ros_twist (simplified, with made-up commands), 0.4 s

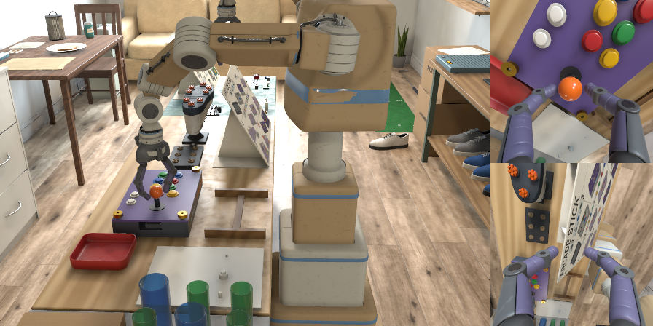R 302 -316 331, 0 0 -100, -99 -14 0, 38, tips 0 -27 146, 0 27 147. L 462 176 104, 0 0 -100, -74 -67 0, 39, tips 0 27 145, 0 -28 147. Base. Camera 157 1364 749, 5 -90 -43, -100 -5 -2

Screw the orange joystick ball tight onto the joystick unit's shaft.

right_twist: {linear: {x: 0.000, y: 0.000, z: 0.000}, angular: {x: 0.00, y: 0.00, z: 0.00}}
right_gripper: {position: 0.038}
right_thumb: {thumb_x: 0.000, thumb_y: 0.000, thumb_z: 0.000}
right_index: {index_x: 0.000, index_y: 0.000, index_z: 0.000}
left_twist: {linear: {x: 0.004, y: -0.003, z: 0.014}, angular: {x: 0.00, y: 0.00, z: 0.50}}
left_gripper: {position: 0.042}
left_thumb: {thumb_x: 0.000, thumb_y: 0.003, thumb_z: 0.001}
left_index: {index_x: 0.000, index_y: 0.000, index_z: 0.000}
cmd_vel: {linear: {x: 0.000, y: 0.000}, angular: {z: 0.000}}
